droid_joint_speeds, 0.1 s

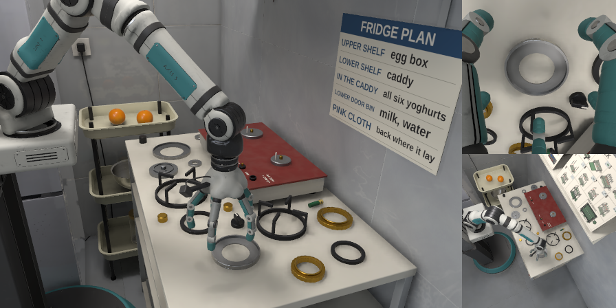R joints 44 39 93 0 49 -96, 480 -401 103, -1 0 -100, 60 80 0, 135, tips 0 -81 149, 70 -23 148, 43 59 148, -43 59 148, -70 -23 148. Torso joints 697. Base. Camera 242 -1101 626, 31 85 -42, 94 -33 2

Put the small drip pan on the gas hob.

[-0.11, 0.48, -0.35, 0.04, -0.10, 0.36, 0.09, 0.000, 0.015, 0.001, 0.000, 0.000, 0.000, 0.000, 0.000, 0.000, 0.000, 0.000, 0.000, 0.000, 0.000, 0.000, 0.000, 0.000, 0.000, 0.00]
